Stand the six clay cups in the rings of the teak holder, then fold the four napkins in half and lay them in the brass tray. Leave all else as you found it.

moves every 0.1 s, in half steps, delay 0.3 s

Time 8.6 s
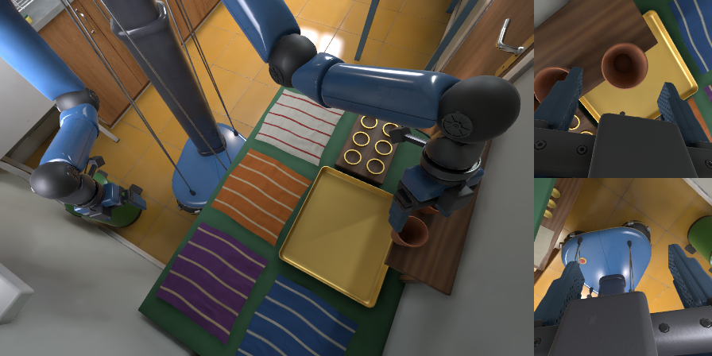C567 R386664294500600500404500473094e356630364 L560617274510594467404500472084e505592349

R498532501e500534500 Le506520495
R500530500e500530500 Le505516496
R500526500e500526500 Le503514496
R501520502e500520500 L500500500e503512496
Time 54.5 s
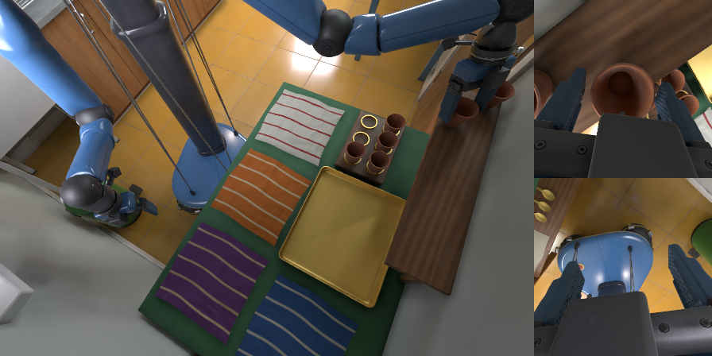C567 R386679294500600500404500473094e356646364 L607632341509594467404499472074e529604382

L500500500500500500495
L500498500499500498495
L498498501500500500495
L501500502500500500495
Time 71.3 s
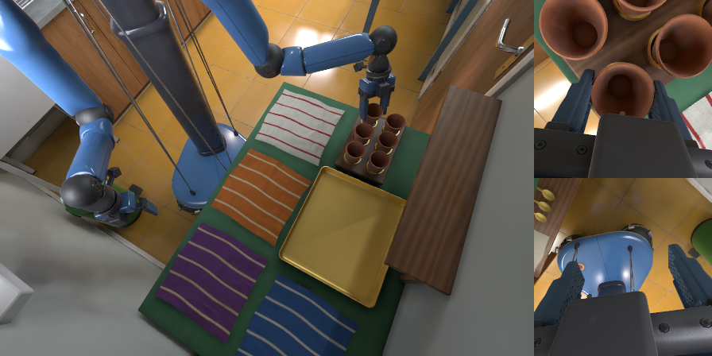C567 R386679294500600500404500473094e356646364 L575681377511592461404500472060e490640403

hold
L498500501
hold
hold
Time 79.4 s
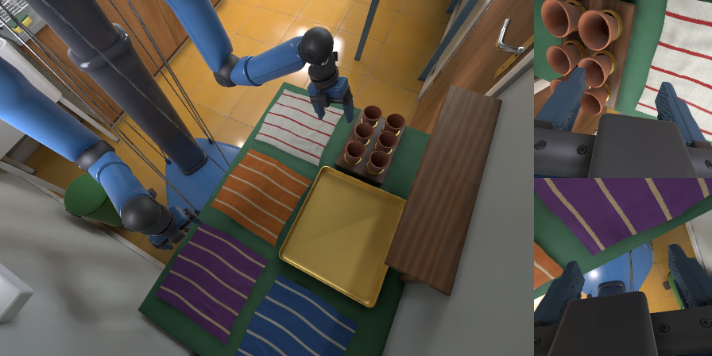C567 R424679281500600500426500433094e366646330 L538656360533593482419537545079e458643400

L497500466499510498500 B504492523
L495498467500510500500 B504493523
L495498467500508500500 B503493522
L496500469500508500500 B503493521
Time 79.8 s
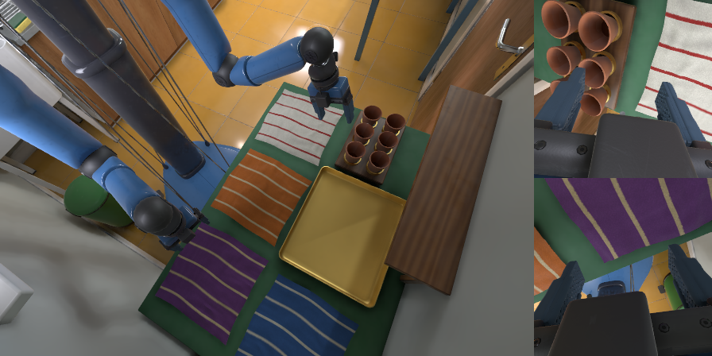C567 R431679280500600500431500427094e369646325 L539656359533593481419538545079e457643399

L497500470500508500500 B504493520
L497498470500508500500 B504493520
L497500470500508500500 B503493519
L496500473500508500500 B503494518
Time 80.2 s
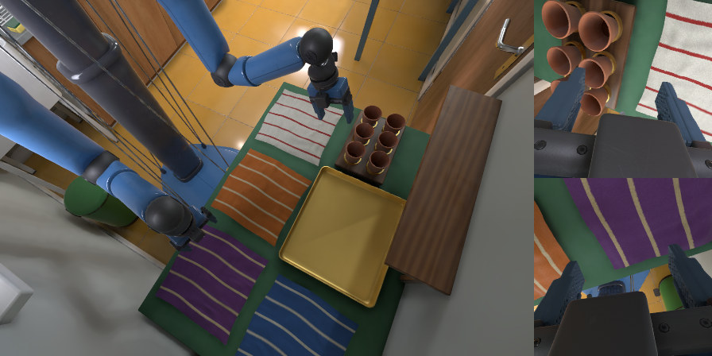C567 R437679280500600500436500423094e372646321 L538656359533593482419538545079e456642399

L497498475500508500500 B503494518
L498498477498506501500 B503494517
L498500477498506501500 B503495516
L498500477500506500500 B503495515
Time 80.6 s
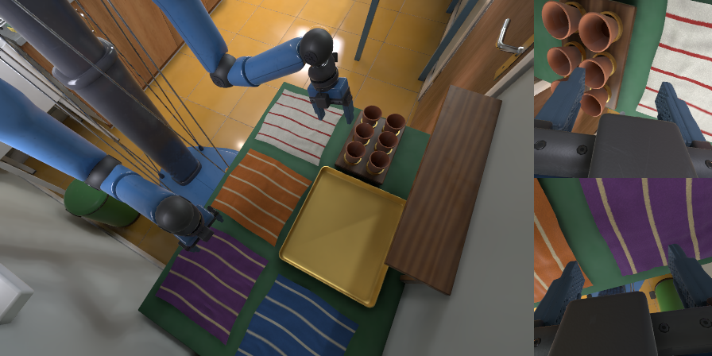C567 R442679280500600500441500419094e375646317 L538656359533593482419538545079e456641398

L497500479500506500500 B502495514
L498500481500506500500 B502495513
L496498482500506500500 B502496512
L497498484500504500500 B502497511
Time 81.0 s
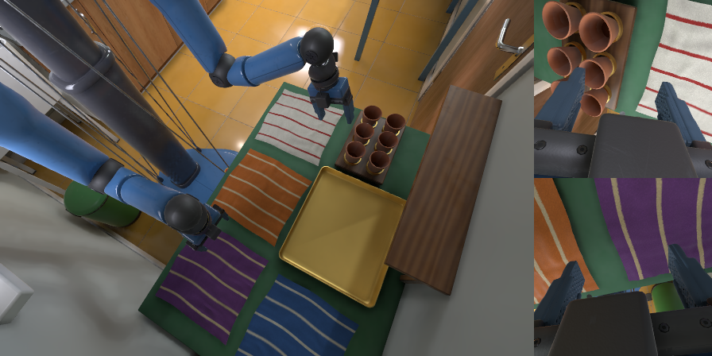C567 R447679281500600500445500416094e378646314 L539656359533593482419538545079e455641397

L498500487500504500500 B501497510
L499500489 B501497509
L499500489500502500500 B501497508
L499498489500502500500 B501498506
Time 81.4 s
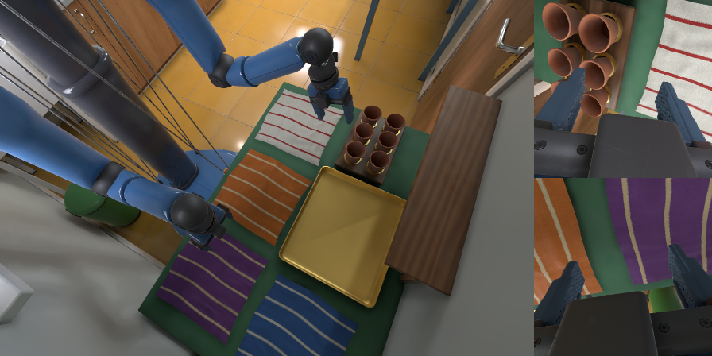C567 R450679282500600500448500414094e380646312 L538656359533593482419537545079e455640397

L498498492500502500500 B501498505
L499500494500502500500 B501499504
B501499503
L499500498 B500499502
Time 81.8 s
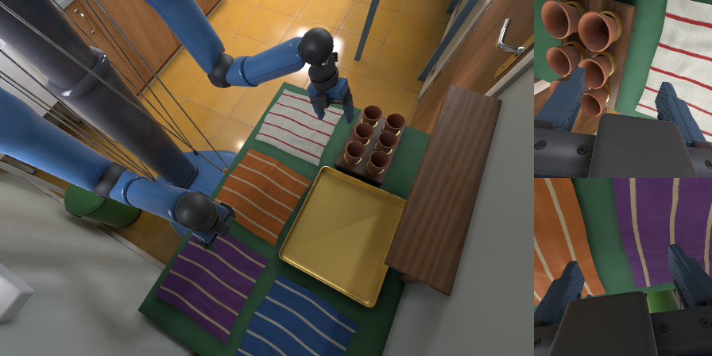C567 R452679282500600500451500413094e381646311 L538656359533593482419537545079e454640396

hold
hold
hold
hold
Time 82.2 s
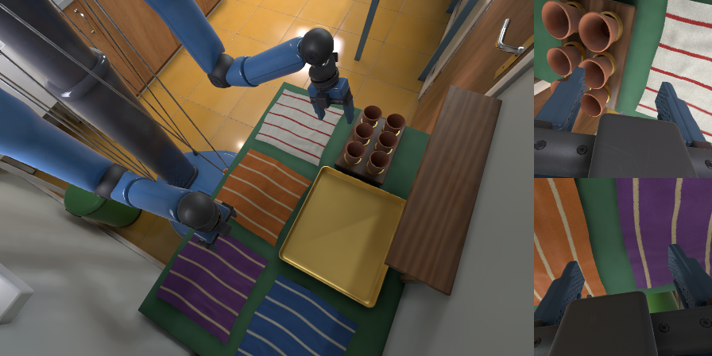C567 R453679282500600500451500413094e382646310 L538656359533593482419537545079e454640396

hold
R500504500 L500504500
R500518500e500518500 L500518500e500518500
R498534501e500536500 L500534500e500536500
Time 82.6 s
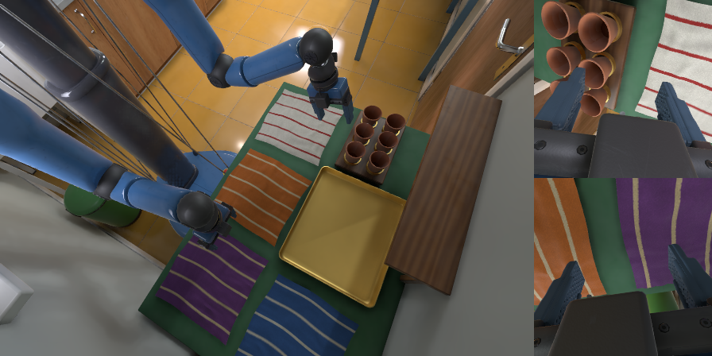C567 R453679282500600500451500413094e382646310 L538656359533593482419537545079e454640396

R500540500e500544500 L500540500e500544500
R502536499e502540499 L500536500e502540499
R500526500e502530499 L500526500e502530499
hold
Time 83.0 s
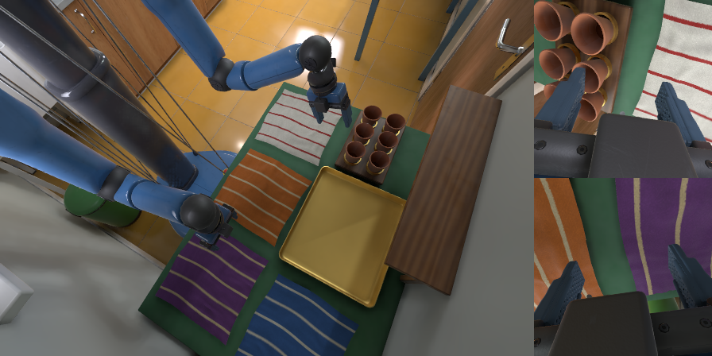C567 R452685282500600500451500413094e382649310 L538662359533593482419537545079e454644396

hold
hold
hold
hold
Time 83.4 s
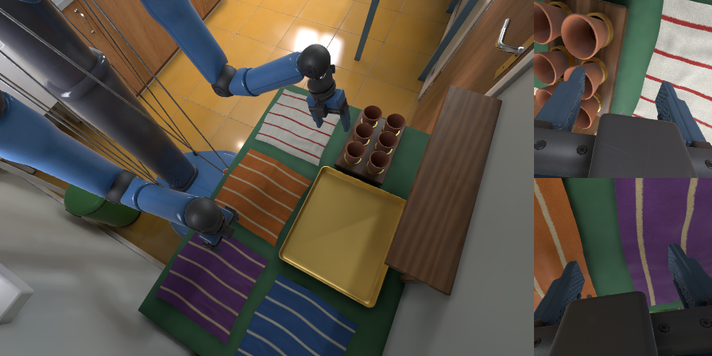C567 R453689282500600500451500413094e382656310 L538666359533593482419537545079e454650396

R501502502500496500460 L496504497500500500495
R504502505500492500460 L490506494501500502500
R505500506500484500460 L482506491502500504500
R507500510500478500500 L474510488502502504495
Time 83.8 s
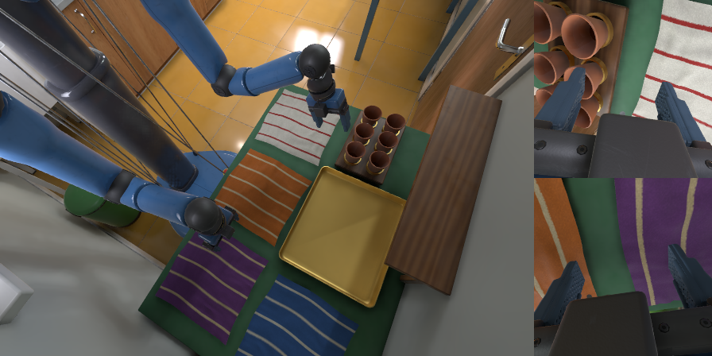C567 R453689282500600500452500412094e382656310 L538666359533593482419537545079e454650396

R510500513500474500461 L467514482502502504500
R511500515499470498500 L464516479503500505495
R511500515497468499500 L464516479504500505500
R511502515498466501500 L464516479504502505495
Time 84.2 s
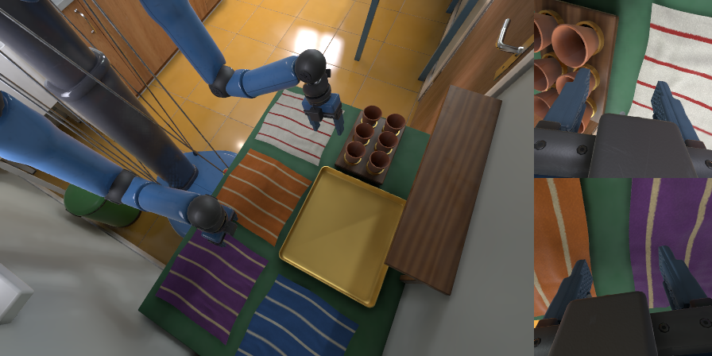C567 R454689284500600500464500407067e382655310 L534668356530594483418535546070e452651396

R514502516500466500500 L461518479503502507500
R514500516500468500500 L464518479503502507495
R513500514500468500500 L464518479503502505500
R513500514500468500500 L464516479503500505496
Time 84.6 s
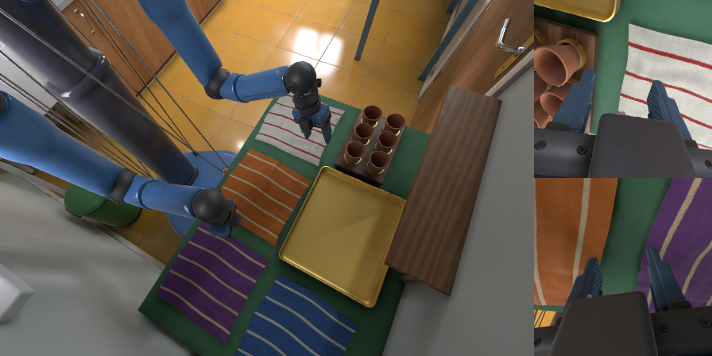C567 R457690287500600499489499401050e384655310 L526672352527595485417531547060e448652395

R511500515499468498500 L462516480503500505500
R512500516499466498500 L462516480503502505500
R512502516500466500500 L463516478503502505500
R511502515498468501500 L464518479503502507500
